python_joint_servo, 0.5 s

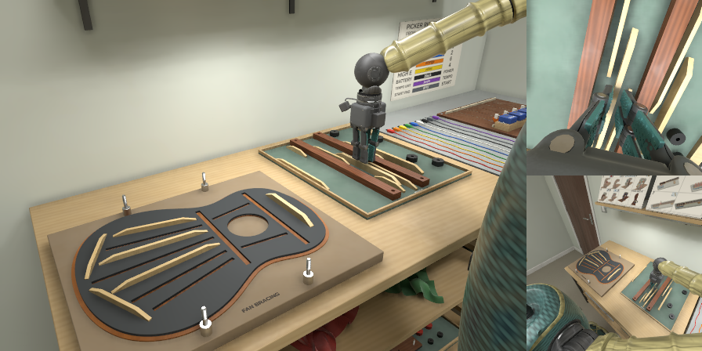R joints 144 52 27 119 -69 -63 55, 628 -344 52, 0 0 -100, -18 -98 0, 15. Torso joints 492. Base. Camera 63 554 501, 66 -60 -45, -68 -73 -2
arm.servo_j([2.506, 0.909, 0.469, 2.072, -1.206, -1.107, 0.956])
arm.gripper.move(0.015)
torso.move(0.492)
base.move(0.000, 0.000, 0.000)

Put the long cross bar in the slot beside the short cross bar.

arm.servo_j([2.474, 0.905, 0.463, 2.078, -1.235, -1.072, 0.972])
torso.move(0.493)
